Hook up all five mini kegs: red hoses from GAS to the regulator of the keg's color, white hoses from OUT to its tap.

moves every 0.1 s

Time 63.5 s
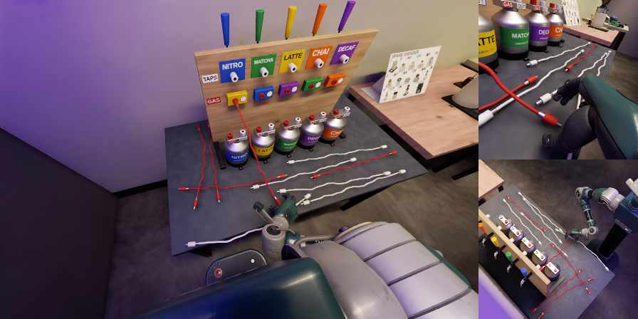C556 R543669308495586551583476550056t515511625i524582625m507582625r490540566l478539560e600612249 E484556

hold
hold
hold
Re499501492
R498500500e495505477
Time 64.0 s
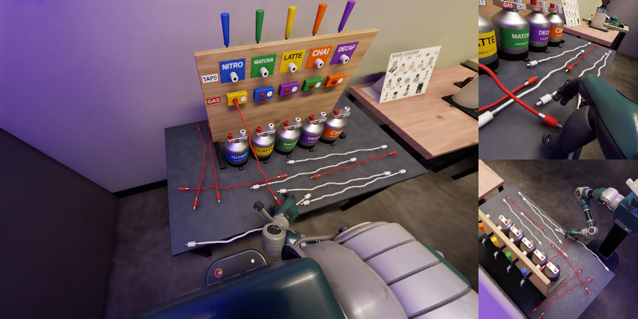C556 R543669308495586551583476550056t515511625i524582625m507582625r490540566l478539560e599612248 E484556

Re492507466
Re489507462
Re487507462
Re484506461
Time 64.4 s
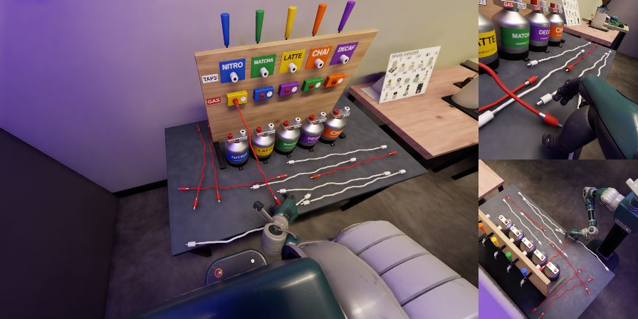C556 R543669308495586550583476550056t515511625i524582625m507582625r490540566l478539560e594616233 E484556

Re480506460
Re476505461
Re473505462
R500500500e479503472
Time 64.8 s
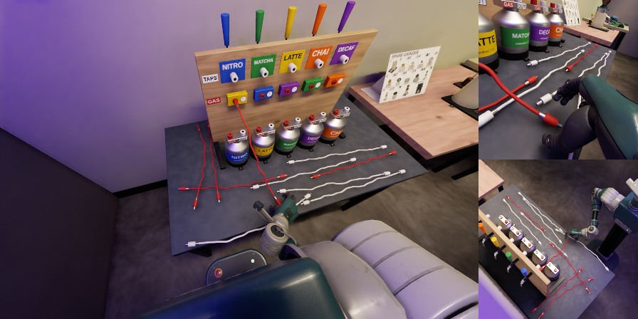C556 R543669308495586550583476550056t515511625i524582625m507582625r490540566l478539560e584619216 E484556

Re490501488
hold
hold
hold
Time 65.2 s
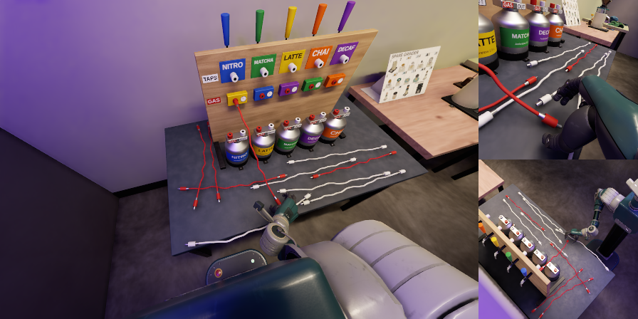C556 R543669308495586550583476550056t515511625i524582625m507582625r490540566l478539560e581619213 E484556

R500504505t500501500i500498500m499499500
R501509509500501500500t500507500i500493500m499493500
R501512510499501500500t500512500i500488500m500488500
R500512507t500512500i500488500m500489500
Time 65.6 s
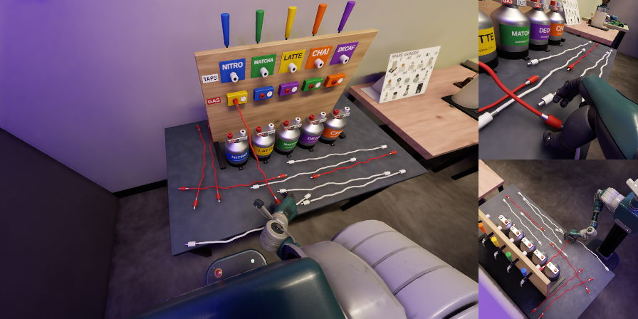C556 R544672311495586550584476549044t515517625i524575625m506576625r490540566l478539560e580621215 E484556

R500510504t500511500i500490500m500489500
R499508501t500504500i500495500m500496500
R499504500t500504500i500497500m500496500
R499501500t500503499m500499500
